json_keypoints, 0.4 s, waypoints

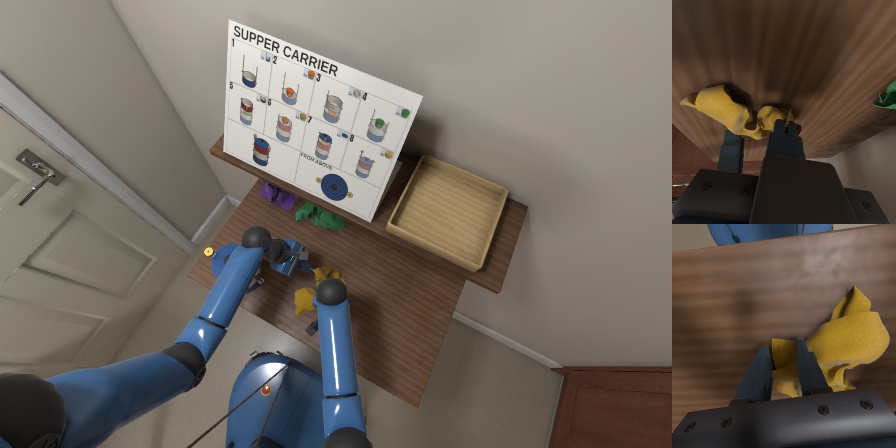R 432 19 37, -1 0 -100, -7 100 0, 31. L 502 137 74, 18 -50 -85, 98 4 18, 2. Base. Camera 293 -51 1037, 36 17 -92, 47 -88 2
{"right": {"points": [433.0, 19.2, 156.9, 434.2, -6.7, 37.0, 430.5, 44.6, 36.9]}, "left": {"points": [480.8, 197.0, 175.8, 513.2, 137.1, 76.4, 491.5, 136.1, 72.4]}, "base": [0.0, 0.0, 0.000]}

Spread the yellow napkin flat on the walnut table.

{"right": {"points": [434.6, 22.2, 137.6, 435.9, -5.0, 18.0, 432.0, 46.3, 17.3]}, "left": {"points": [481.4, 196.6, 175.7, 512.6, 136.8, 76.0, 492.8, 135.9, 72.4]}, "base": [0.0, 0.6, 0.000]}
